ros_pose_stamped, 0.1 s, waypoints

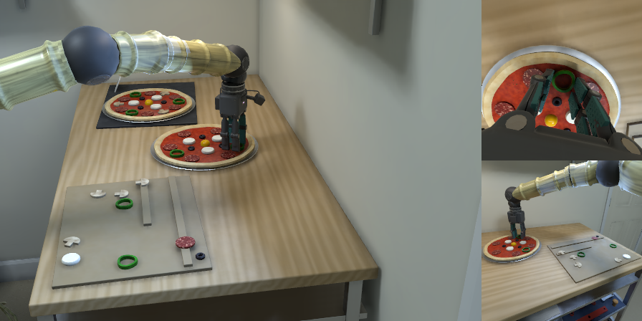R 909 132 34, 0 0 -100, -48 -88 0, 40. Camera 685 -1385 715, 14 89 -44, 99 -16 -1
pose: {position: {x: 0.9089, y: 0.1317, z: 0.0344}, orientation: {x: -0.969, y: 0.245, z: 0.001, w: 0.001}}
gripper: {position: 0.0398}

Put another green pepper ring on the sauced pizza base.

pose: {position: {x: 0.9093, y: 0.1320, z: 0.0350}, orientation: {x: -0.970, y: 0.243, z: 0.002, w: 0.001}}
gripper: {position: 0.0518}
